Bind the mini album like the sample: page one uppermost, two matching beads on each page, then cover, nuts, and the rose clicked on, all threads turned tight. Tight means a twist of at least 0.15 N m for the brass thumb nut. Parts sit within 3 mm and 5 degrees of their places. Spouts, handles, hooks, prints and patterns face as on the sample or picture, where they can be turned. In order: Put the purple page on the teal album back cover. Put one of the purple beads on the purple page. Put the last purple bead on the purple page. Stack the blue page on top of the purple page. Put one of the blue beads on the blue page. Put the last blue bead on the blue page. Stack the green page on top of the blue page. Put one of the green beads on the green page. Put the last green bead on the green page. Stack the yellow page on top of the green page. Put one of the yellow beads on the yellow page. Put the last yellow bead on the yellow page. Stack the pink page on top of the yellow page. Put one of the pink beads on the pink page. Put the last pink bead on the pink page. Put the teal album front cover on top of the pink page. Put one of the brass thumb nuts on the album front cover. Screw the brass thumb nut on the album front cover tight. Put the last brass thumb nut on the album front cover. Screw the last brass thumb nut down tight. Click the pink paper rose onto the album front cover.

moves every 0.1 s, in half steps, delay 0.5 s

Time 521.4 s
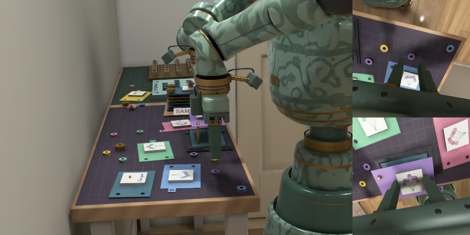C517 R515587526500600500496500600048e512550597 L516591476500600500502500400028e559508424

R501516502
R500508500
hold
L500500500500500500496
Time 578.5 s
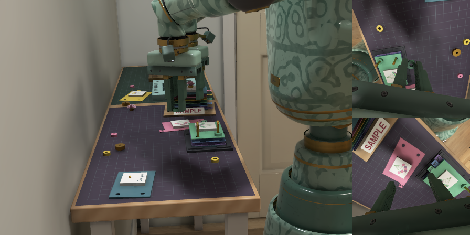C517 R502580553499600499578500437066e502536626 L502576511499600499407499536016e531507446

R458500598503538500500e536482575
R456500596500536500500
R456500596500536500500 L503500500
R456500599500538500500
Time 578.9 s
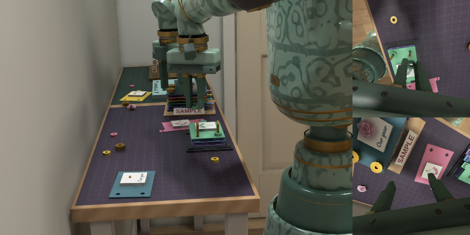C517 R493580574500600498559499419066e507533646 L509576513499600500407499536016e531506445

R458498598501536502500
R458500595501536502500
R458502595502536499500
R456504596500538500500
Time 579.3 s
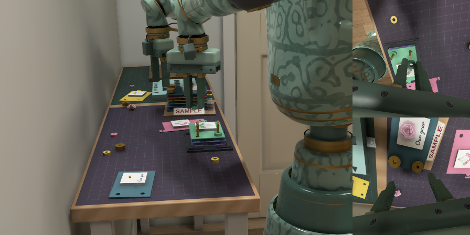C517 R484580594500600498534499406066e515529661 L509576513499600500407499536016e531506446

R458508598500538500500
R458518595501536502500
R463528588501532502500
R473534560501522502500
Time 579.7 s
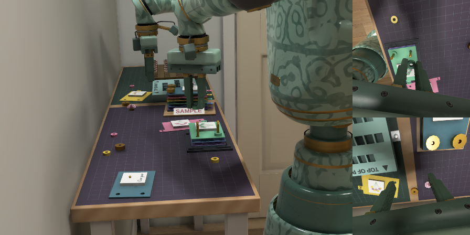C517 R474580614500600499508499400066e522525670 L509576513499600500407499536016e531506446

R485534534501514502500
R496522511
R500506503500502500500
R502500499
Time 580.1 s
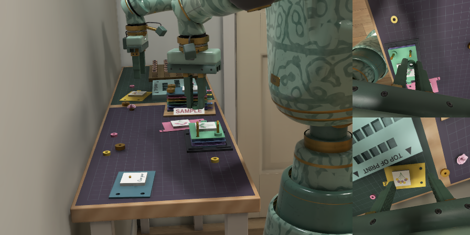C517 R465584634500600499482499402066e527523674 L509576513499600500407499536016e531506446

hold
hold
hold
hold
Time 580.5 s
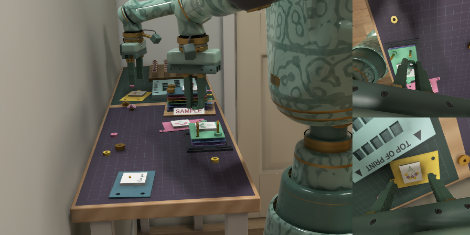C517 R463589639499600499475499403066e527524674 L509576513499600500407499536016e531506446

R502500499
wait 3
L503512497
L505524496
L505530496
L502526499
R500498500 L502520499
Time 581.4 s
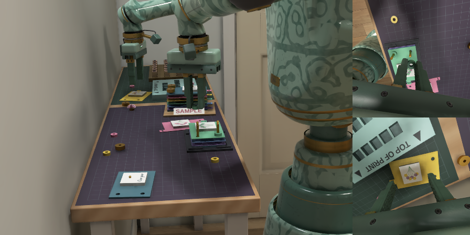C517 R463589638499600499475499403066e527524674 L509576513499600500407499536016e531506446

L502514499
L502512499
L501510502
hold
